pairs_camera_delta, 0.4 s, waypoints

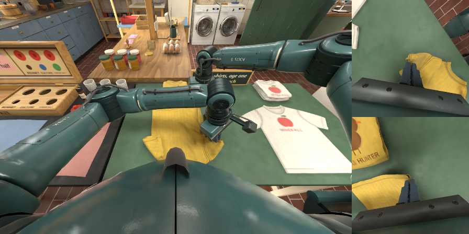R 110 -79 576, -1 64 77, 100 1 0, 2. L 151 78 437, 22 63 75, -76 59 -27, 4. Base. Head 0 50. Camera 463, 0 -64 -77

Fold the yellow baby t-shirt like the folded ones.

R: position x=+18 y=+16 z=+23 rotation rx=+0.1 ry=+0.0 rz=+0.0 grip=+2 | L: position x=+18 y=+18 z=+25 rotation rx=+0.6 ry=+1.7 rz=+1.0 grip=-4 | base forward=+0 left=+0 turn_left=+0.0
